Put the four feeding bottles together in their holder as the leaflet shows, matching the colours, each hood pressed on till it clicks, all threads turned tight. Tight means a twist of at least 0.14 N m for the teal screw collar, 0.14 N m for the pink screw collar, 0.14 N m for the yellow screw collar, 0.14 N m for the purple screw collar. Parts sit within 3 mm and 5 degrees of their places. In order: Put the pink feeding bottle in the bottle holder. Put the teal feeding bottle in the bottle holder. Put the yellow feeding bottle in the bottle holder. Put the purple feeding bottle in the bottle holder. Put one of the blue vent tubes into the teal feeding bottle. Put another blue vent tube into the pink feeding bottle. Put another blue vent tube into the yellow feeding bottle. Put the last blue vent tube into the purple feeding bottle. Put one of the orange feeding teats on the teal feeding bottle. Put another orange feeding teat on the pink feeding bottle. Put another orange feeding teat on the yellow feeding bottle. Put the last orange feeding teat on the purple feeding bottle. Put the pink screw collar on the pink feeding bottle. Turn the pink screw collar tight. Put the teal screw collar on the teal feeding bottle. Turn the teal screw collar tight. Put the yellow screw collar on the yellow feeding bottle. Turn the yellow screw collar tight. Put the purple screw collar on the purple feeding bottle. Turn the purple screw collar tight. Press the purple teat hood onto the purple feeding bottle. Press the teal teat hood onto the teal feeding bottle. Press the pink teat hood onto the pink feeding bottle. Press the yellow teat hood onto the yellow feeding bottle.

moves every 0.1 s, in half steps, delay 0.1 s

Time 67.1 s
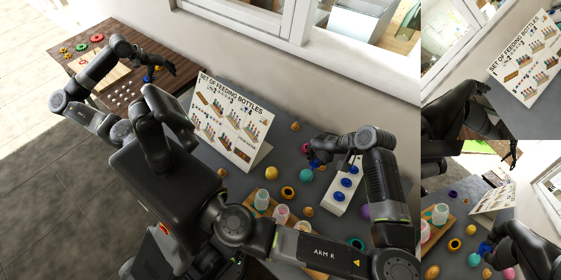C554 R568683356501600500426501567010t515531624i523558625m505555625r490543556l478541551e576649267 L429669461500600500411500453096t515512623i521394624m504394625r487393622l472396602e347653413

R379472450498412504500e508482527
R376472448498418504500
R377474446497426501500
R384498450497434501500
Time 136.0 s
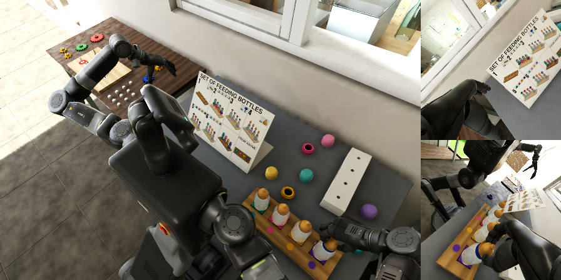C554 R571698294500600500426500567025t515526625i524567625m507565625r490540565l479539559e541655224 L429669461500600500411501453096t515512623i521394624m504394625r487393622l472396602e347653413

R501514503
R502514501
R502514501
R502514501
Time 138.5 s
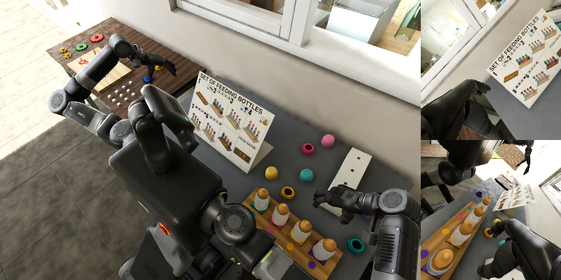C554 R574696319499600499428500570071t515503625i524589625m507589626r490540566l479539559e559653238 L429669461500600500411500453096t515512623i521394624m504394625r487393622l472396602e347653413

R517544632501508498500
R517544635501508498500e558498607
R519544636501508498500
R520542634501508498500
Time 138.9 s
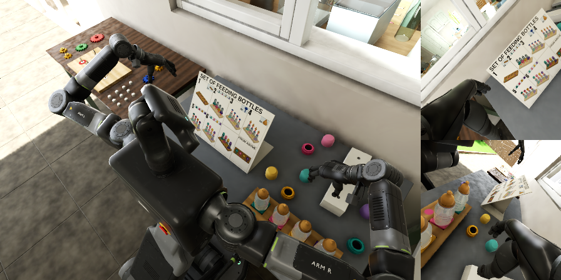C554 R578704345499600499432500573071t515503625i524589625m507589626r490540566l479539559e573654258 L429669461500600500411500453096t515512623i521394624m504394625r487393622l472396602e347653413

R518544633503508499500
R518544633503508499500
R519542631501506498500e512512628
R520544634501506498500e502512633
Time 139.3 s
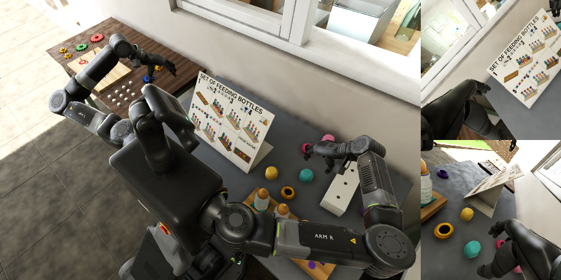C554 R582712372499600499436500577071t515503625i524589625m507589626r490540566l479539559e580656282 L429669461500600500411500453096t515512623i521394624m504394625r487393622l472396602e347653413

R520546630e491516632
R517554619501504498500
R514556595
R510556556
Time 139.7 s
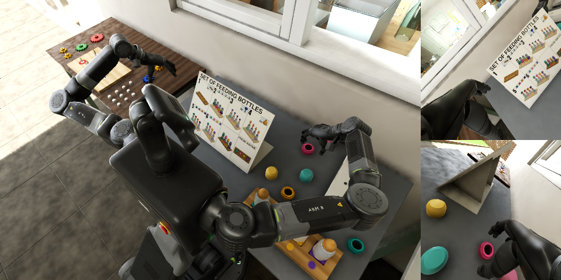C554 R586720397499600499438500578071t515503625i524589625m507589626r490540566l479539559e579661309 L429669461500600500411500453096t515512623i521394624m504394625r487393622l472396602e347654413

R507550520
R506530501
R504510497503502499500
R502502496
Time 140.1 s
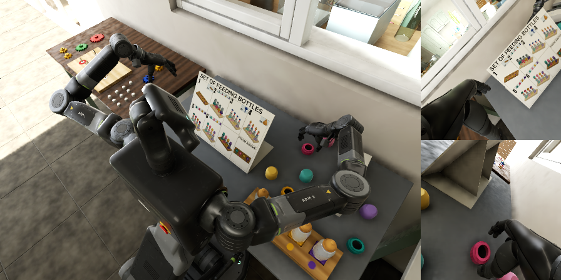C554 R587729405499600499438500579071t515503625i524589625m507589626r490540566l479539559e576666319 L429669461500600500411500453096t515512623i521394624m504394625r487393622l472396602e347654413

hold
R501504498t500499500i500498500m499498500
R502518496t500502500i500495500m499495500
R500534496
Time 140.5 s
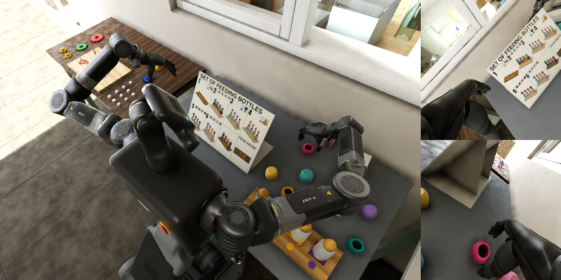C554 R587729405499600500439500579071t515503625i524589625m507589626r490540566l479539559e576666318 L429669461500600500411500453096t515512623i521394624m504394625r487393622l472396602e347654413

R501544494i500495500m500495500
R502544496501500498500t500502500i500495500m500495500
R501530498t500502500i500495500m500495500
R500514500i500495500m500495500
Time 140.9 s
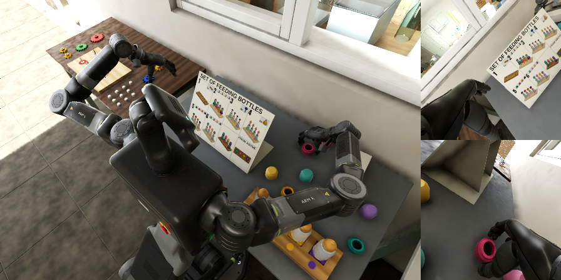C554 R587736404500600500439500579062t515505625i524583625m506583626r490540566l479539559e575670319 L429669461500600500411500453096t515512623i521394624m504394625r487393622l472396602e347654413

Rt500503500i500495500m500495500
Ri500495500m500494500
Rt500503500i500495500m500494500
Rt500503500i500495500m500494500
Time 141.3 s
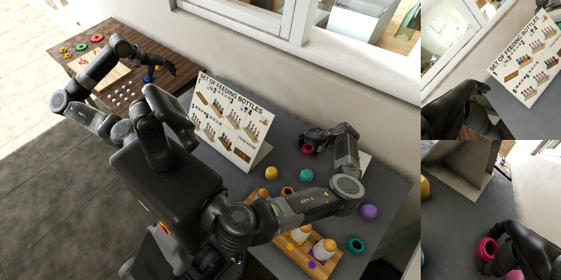C554 R587738404500600500439500579053t515508625i524576625m506576626r490540566l479539559e575671319 L429669461500600500411500453096t515512623i521394624m504394625r487393622l472396602e347654413

Rt500503500i500495500m500494500
Rt499499500i500495500m500499500
Rt500506499i499498499m500497498
Rt500515499i499495499m500494498r500500498l500500498
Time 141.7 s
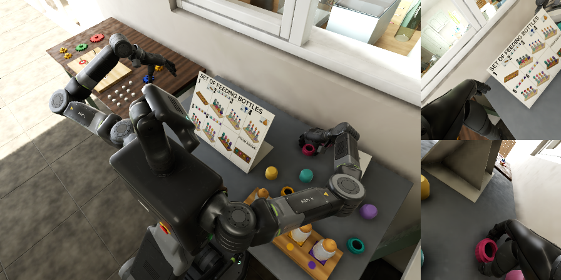C554 R587738404500600500439500579048t515508625i524571626m506571626r490540566l479539559e575671319 L429669461500600500411500453096t515512623i521394624m504394625r487393622l472396602e347654413

Rt502524497i499492498m500490497r500500497
Ri499490498m500490497l500500497
Rt501524496i499487497m500487496r500500497
R500502496r500500497l501501498
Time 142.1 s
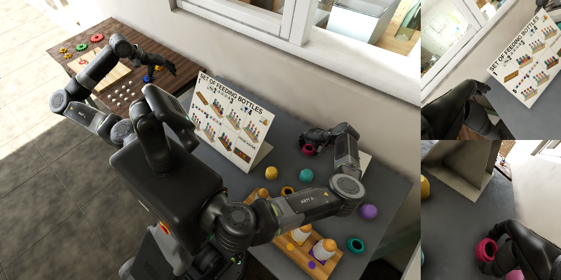C554 R587738404500600500439500579045t515511624i524572625m506571625r490540563l479539557e575671319 L429669461500600500411500453096t515512623i521394624m504394625r487393622l472396602e347654413

Rl501501498
R500502496r500500497l500501498
Re502488501
Rt502524497r500501497l500500498
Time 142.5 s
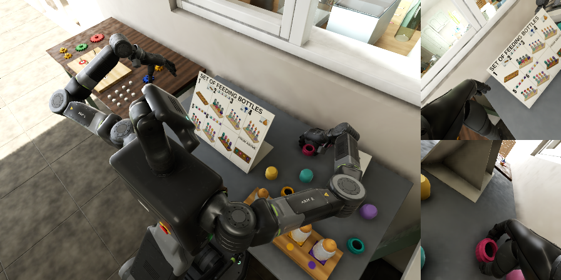C554 R587738404500600500439500579045t515511624i524571625m506571625r490540560l479540554e575671318 L429669461500600500411500453096t515512623i521394624m504394625r487393622l472396602e347654413

hold
R501496498l500501498
R501480498
R498456492r499501499
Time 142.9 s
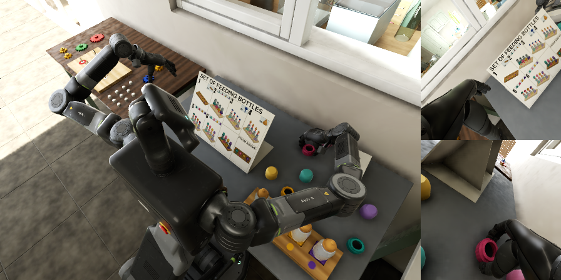C554 R587738404500600500439500579045t515510624i524570625m506570625r490541557l479541552e575670319 L429669461500600500411500453096t515512623i521394624m504394625r487393622l472396602e347653413

R490430481
R483412465
R474402452r500502499l500500499e523436428
R467400443e519436424
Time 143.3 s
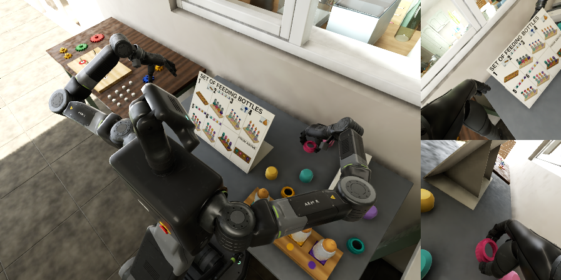C554 R585725401500600500439500579045t515510624i524570625m506570625r490542557l478542552e578664312 L429669461500600500411500453096t515512623i521394624m504394625r487393622l472396602e347653413

R467406443499500502500e512444432
R471418450e506456439
R478442461e503468461
R487466474
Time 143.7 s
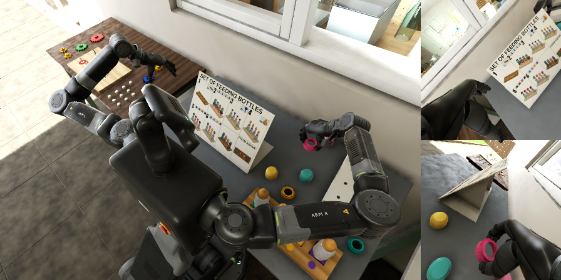C554 R578706390501600500439500579045t515510624i524570625m506570625r490543556l478542551e581653298 L429669461500600500411500453096t515512623i521394624m504394625r487393622l472396602e347653413

R495486488
hold
hold
hold
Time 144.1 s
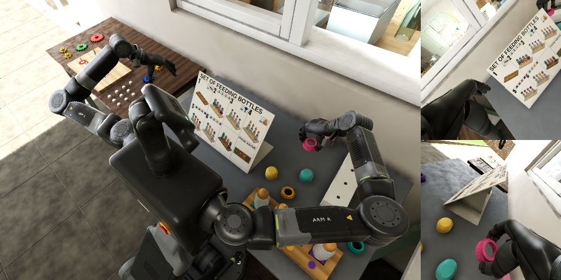C554 R576701387500600500439500579045t515510624i524570625m506570625r490543556l478542551e581651294 L429669461500600500411500453096t515512623i521394624m504394625r487393622l472396602e347653413

hold
B498499501
B492496504
B483491510
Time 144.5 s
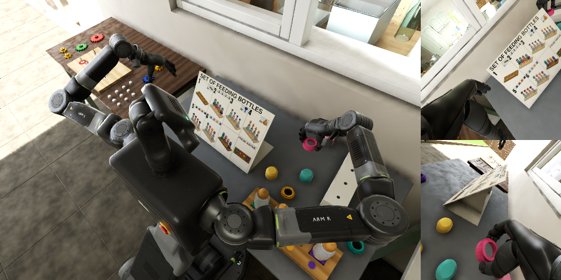C554 R576702387500600500439500579045t515510624i524570625m506570625r490543556l478542551e581651294 L429669461500600500412500453096t515512623i521394624m504394625r487393622l472396602e347653413

Rt503524496 B472486516
B462480522
B454476526
B448472530
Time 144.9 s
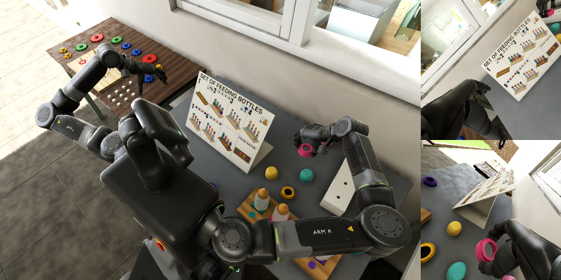C554 R569701379500600500435500576045t517510624i524570625m506570625r490543556l478542551e579651287 L418669445500600500414500449096t515512623i521394624m504394625r487393622l472396602e340653396

B444470532
B442469534
B442469534
B443469533
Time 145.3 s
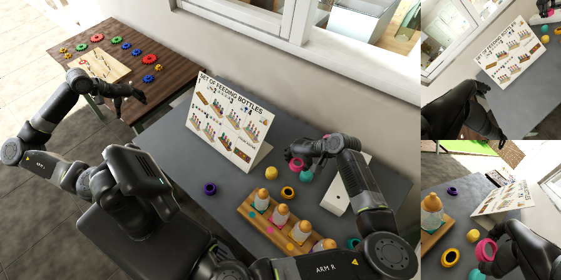C554 R557701364500600500428500569045t517510624i524570625m506570625r490543556l478542551e576651274 L401669414500600500419500441096t515512623i521394624m504394625r487393622l472396602e328653360

R501502498 B446471531
B451474528
B459479524
Rt500524497 B468484518
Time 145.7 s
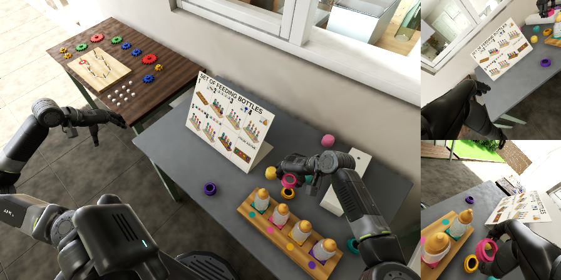C554 R548701347500600500422500562045t517510624i524570625m506570625r490543556l478542551e574651260 L387668384501600501425501434096t515512623i521394624m504394625r487393622l472396602e320653322

B478488513
B488493507
hold
hold
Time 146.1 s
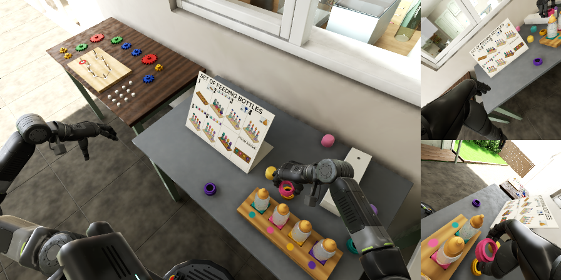C554 R545701342500600500420500560045t516510624i524570625m506570625r490543556l478542551e574651255 L383668373500600501427501431096t515512623i521394624m504394625r487393622l472396602e317653306

hold
hold
hold
hold
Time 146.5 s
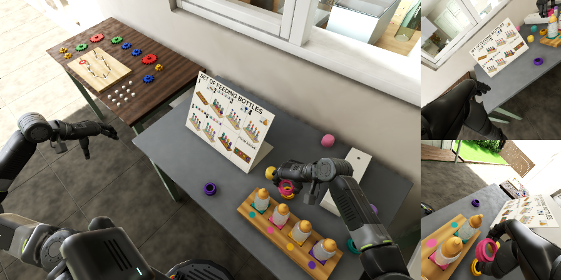C554 R545701343500600500420500560045t516510624i524570625m506570625r490543556l478542551e574651254 L383669374500600500427500431096t515512623i521394624m504394625r487393622l472396602e317653306

hold
hold
R500480497500490500500
R497458489500478500500
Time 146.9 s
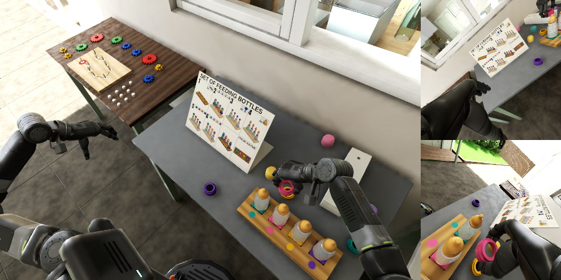C554 R545701342500600500420500560045t516510624i524570625m506570625r490543556l478542551e574651254 L383669374500600500427500431096t515512623i521394624m504394625r487393622l472396602e317653306

R493444470500454500500
R488450449500432500500
R485458441500414500500e492482520
R485468441500410500500e489482528
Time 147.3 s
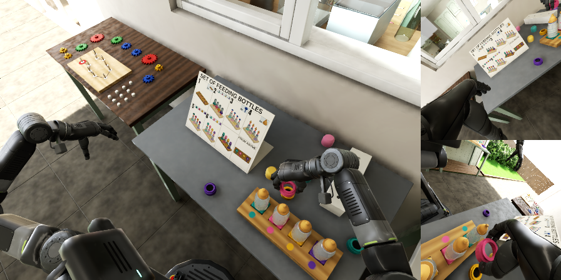C554 R543691336500600501404500528045t516510624i524570625m506570625r490543556l478542551e574649256 L383669374500600500427500431096t515512623i521394624m504394625r487393622l472396602e317653306

R485478444499408501500e486484534
R485492444497408500500
R490530459497412500500
R494570475497422500500
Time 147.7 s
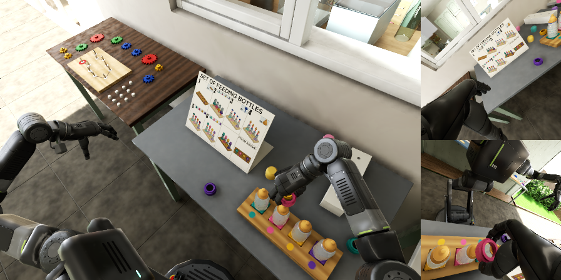C554 R540687325500600501406500467045t516510624i524570625m506570625r490543556l478542551e572647261 L383669374500600500427500431096t515512623i521394624m504394625r487393622l472396602e317653305

R498582490499446501500
R501566496500472500500e493518516
R501536499
R500516497
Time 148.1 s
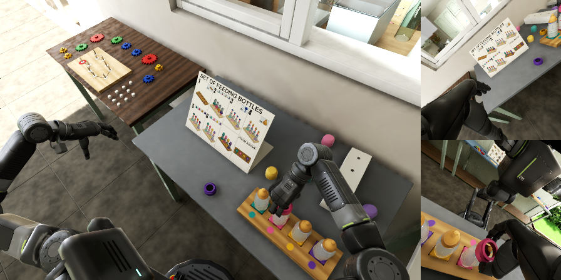C554 R539700323500600500421500439045t516510624i524570625m506570625r490543556l478542551e570653266 L383669374500600500427500431096t515512623i521394624m504394625r487393622l472396602e317653305

hold
hold
hold
R501504499
R501508499
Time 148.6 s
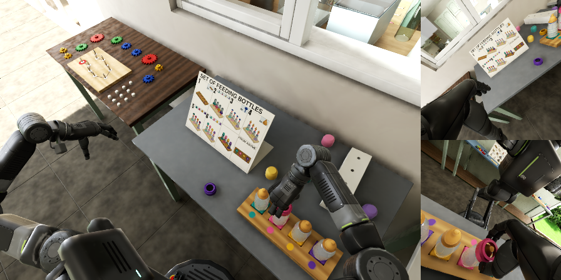C554 R539701323500600500421500439045t516510624i524570625m506570625r490543556l478542551e570653267 L383669374500600500427500431096t515512623i521394624m504394625r487393622l472396602e317653305

R503512497
R503512497
R501512499
R501512499
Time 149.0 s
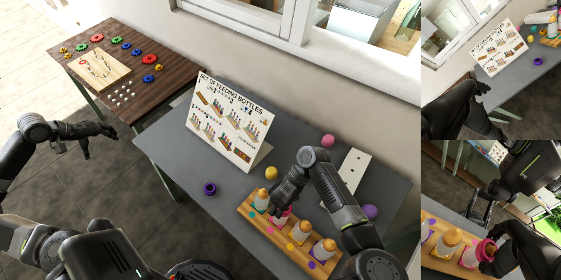C554 R539703323500600500421500439045t516510624i524570625m506570625r490543556l478542551e570654266 L383669374500600500427500431096t515512623i521394624m504394625r487393622l472396602e317653305

R501514499
R501514499
hold
R501506499
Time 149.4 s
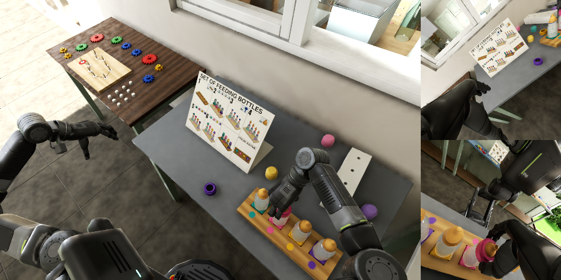C554 R539705323500600500421500439045t516510624i524570625m506570625r490543556l478542551e570655266 L383669374500600500427500431096t515512623i521394624m504394625r487393622l472396602e317653305

hold
hold
R501506501500526500500
R501506501500554500500
R501508501500584500500e526496439
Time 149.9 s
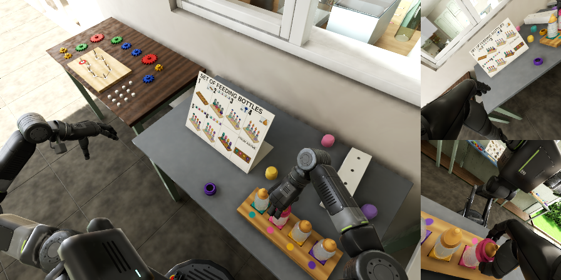C554 R539705323500600500415500447045t516510624i524570625m506570625r490543556l478542551e570655266 L383669374500600500427500431096t515512623i521394624m504394625r487393622l472396602e317653305

R501508501500600500500e530494420
R503506503500610500500e529492411
R503508503500614500500t503524497
R504508504501616501500
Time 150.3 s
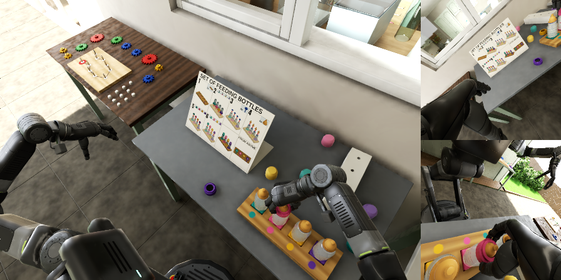C554 R539705324501600500401501511045t515510624i524570625m506570625r490543556l478542551e575655252 L383669374500600500427500431096t515512623i521394624m504394625r487393622l472396602e317653306

R506508503501612501500e512486416
R504508501501604501500e506480431
R504508501500598500500t503525497
R504508501501592501500
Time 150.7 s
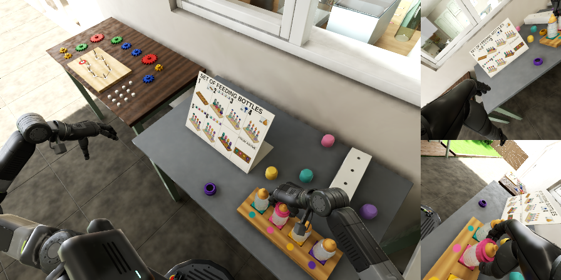C554 R539705325501600500434501575045t515510624i524570625m506570625r490543556l478542551e577652236 L383669374501600500427501431096t515512623i521394624m504394625r487393622l472396602e317653305

R506508500501588501500
R506508500500588500500
R506508500500590500500
R506508500500594500500
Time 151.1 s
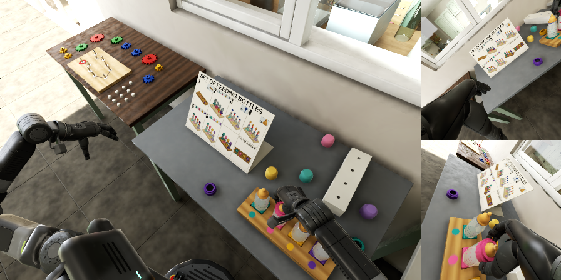C554 R540705325501600500487500599045t515510624i524570625m506570625r490543556l478542551e577651230 L383669373500600500427500431096t515512623i521394624m504394625r487393622l472396602e317653305

R504508499500598500500
R504508499500606500500
R506508497500612500500
R506508497500614500500e480494606
